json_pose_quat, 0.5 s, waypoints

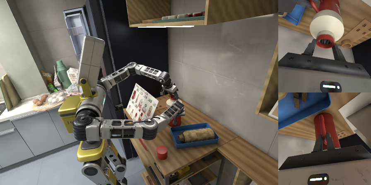R 577 88 962, 12 60 -79, -98 20 0, 14. L 597 176 1079, 40 21 -89, -47 88 0, 54. Base. Camera 302 -752 1630, 3 89 -46, 99 -9 -12
{"right": {"position": [0.577, 0.088, 0.962], "rotation": [0.251, -0.598, 0.732, 0.208], "gripper": 0.014}, "left": {"position": [0.597, 0.176, 1.079], "rotation": [0.225, -0.238, 0.943, 0.055], "gripper": 0.054}, "base": [0.000, 0.000, 0.000]}

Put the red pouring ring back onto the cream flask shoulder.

{"right": {"rotation": [0.251, -0.599, 0.732, 0.207], "gripper": 0.001}, "left": {"position": [0.597, 0.176, 1.070], "rotation": [0.219, -0.237, 0.945, 0.055], "gripper": 0.044}}
